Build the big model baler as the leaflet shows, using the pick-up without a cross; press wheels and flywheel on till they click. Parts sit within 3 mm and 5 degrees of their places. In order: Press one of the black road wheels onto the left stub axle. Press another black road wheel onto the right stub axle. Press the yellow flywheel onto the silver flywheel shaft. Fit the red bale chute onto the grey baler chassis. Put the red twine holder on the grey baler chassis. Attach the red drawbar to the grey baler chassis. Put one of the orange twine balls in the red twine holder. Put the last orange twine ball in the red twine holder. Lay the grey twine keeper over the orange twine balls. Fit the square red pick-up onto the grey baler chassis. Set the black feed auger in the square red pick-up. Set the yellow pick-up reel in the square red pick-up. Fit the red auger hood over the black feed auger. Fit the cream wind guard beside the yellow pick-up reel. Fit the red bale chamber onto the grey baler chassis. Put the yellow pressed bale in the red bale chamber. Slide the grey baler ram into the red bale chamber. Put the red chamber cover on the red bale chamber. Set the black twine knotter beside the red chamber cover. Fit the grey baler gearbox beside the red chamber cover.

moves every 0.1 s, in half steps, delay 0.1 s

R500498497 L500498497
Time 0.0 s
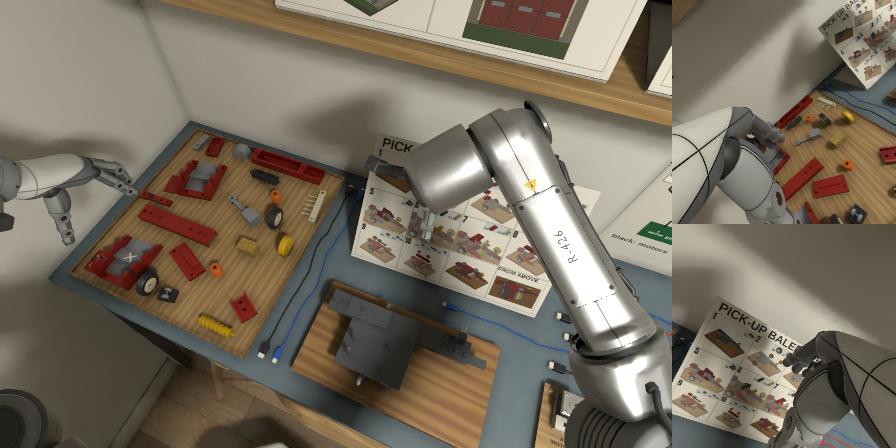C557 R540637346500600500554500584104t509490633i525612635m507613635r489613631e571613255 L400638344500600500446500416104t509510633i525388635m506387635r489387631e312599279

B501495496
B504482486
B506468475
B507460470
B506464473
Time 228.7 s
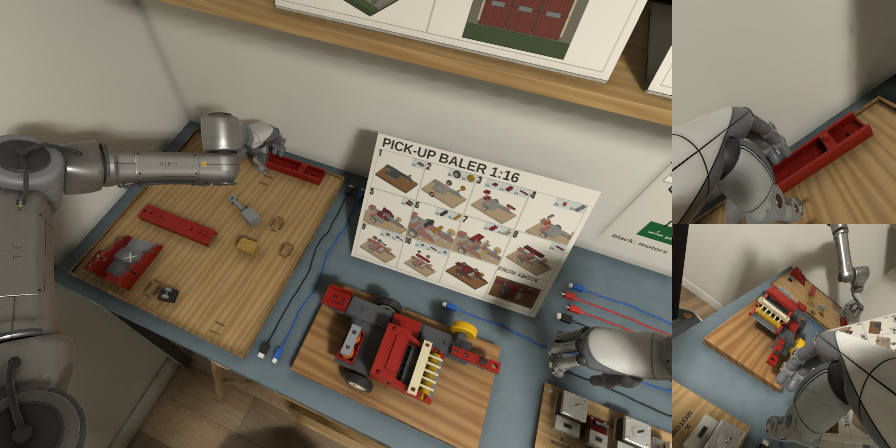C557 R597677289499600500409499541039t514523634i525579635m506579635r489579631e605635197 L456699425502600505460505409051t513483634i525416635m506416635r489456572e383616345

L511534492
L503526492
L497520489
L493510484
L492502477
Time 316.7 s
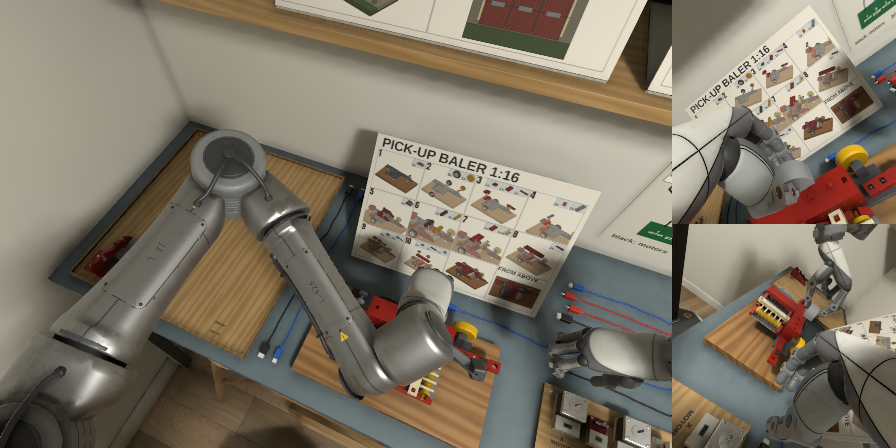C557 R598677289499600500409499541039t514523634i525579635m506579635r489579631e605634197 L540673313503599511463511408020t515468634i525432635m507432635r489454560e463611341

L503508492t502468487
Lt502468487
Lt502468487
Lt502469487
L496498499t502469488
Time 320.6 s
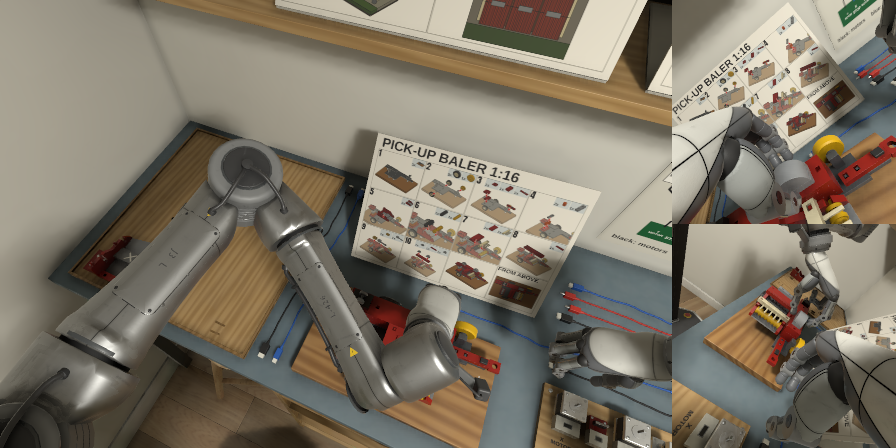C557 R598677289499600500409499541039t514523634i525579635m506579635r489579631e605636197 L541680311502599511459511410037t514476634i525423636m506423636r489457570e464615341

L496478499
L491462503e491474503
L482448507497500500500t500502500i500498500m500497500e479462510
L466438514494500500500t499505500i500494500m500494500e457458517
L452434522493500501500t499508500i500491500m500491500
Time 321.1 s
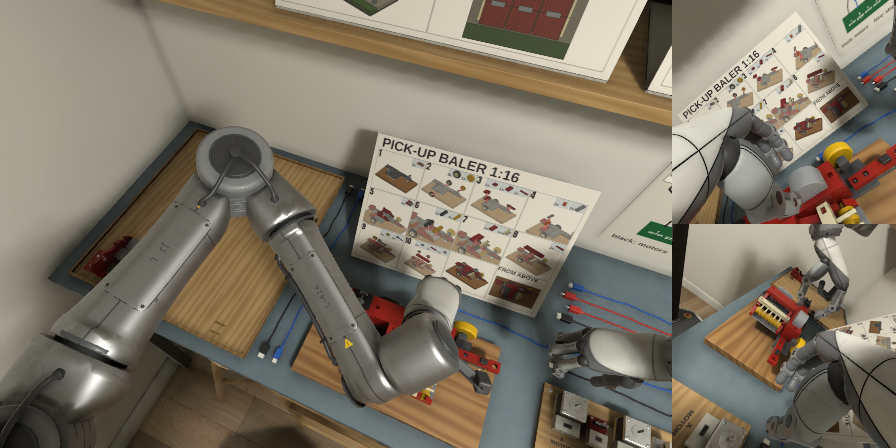C557 R598677289499600501409499541039t514523634i525579635m506579635r489579631e605635197 L538670313503600509459509409042t514478634i525421636m507420636r489456571e459607343

L439438526490500504500t498510500i500489500m500490500
L436432529489500503500t498511500i500489500m500489500
L440444525489500503500t498511500i500489500m500489500
L453460521491500503500t499509500i500491500m500491500
L474480511
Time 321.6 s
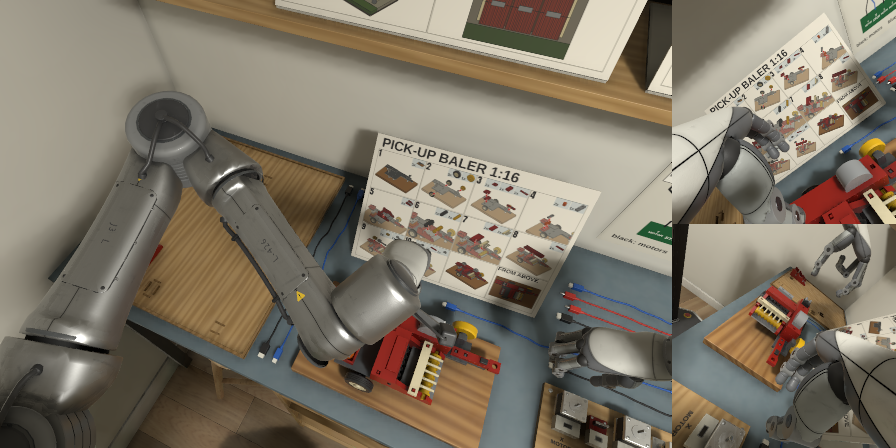C557 R597677289499600500409499541039t514523634i525579635m506579635r489579631e605636197 L524656319501600500458501409074t511494634i525403636m507403636r489456571e440599348

hold
L499498499
hold
hold
hold
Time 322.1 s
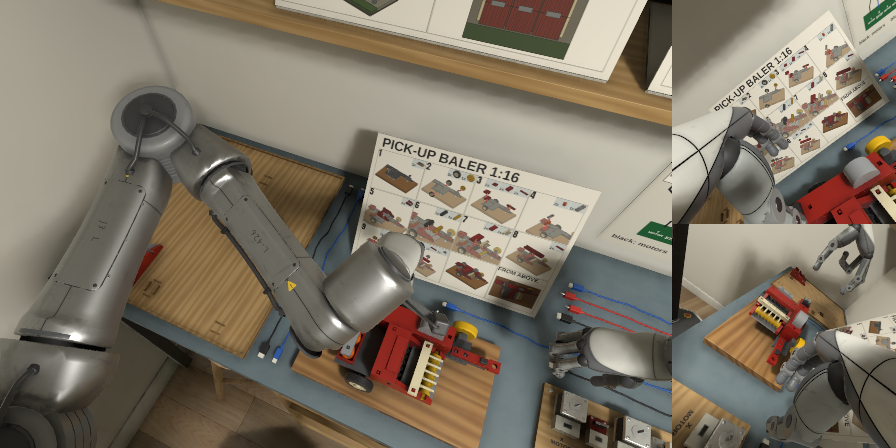C557 R598677289499600500409499541039t514523634i525579635m506579635r489579631e605636197 L523655320500600500458500409079t511496634i525401636m507401636r489456571e439598348

hold
hold
hold
hold
hold
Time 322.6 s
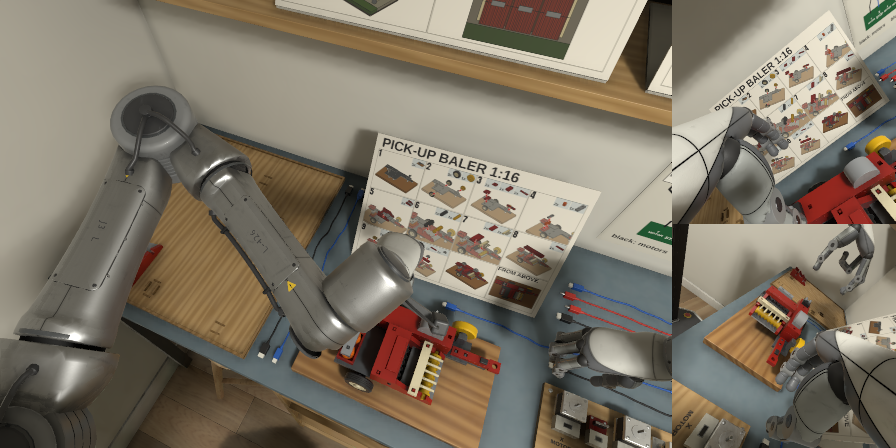C557 R598677289499600500409499541039t514523634i525579635m506579635r489579631e605636197 L523655320500600500458500409079t511496634i525401636m507401636r489456571e439598348

hold
hold
hold
hold
hold
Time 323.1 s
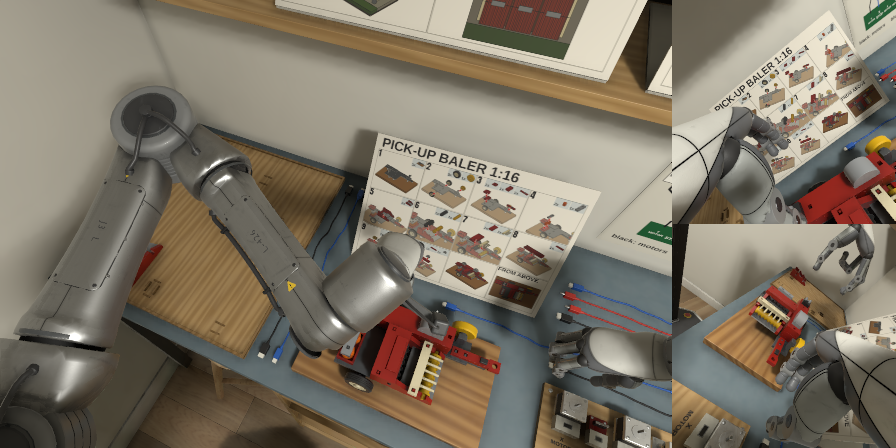C557 R598677289499600500409499541039t514523634i525579635m506579635r489579631e605636197 L523655320500600500458500409079t511496634i525401636m507401636r489456571e439598348

done
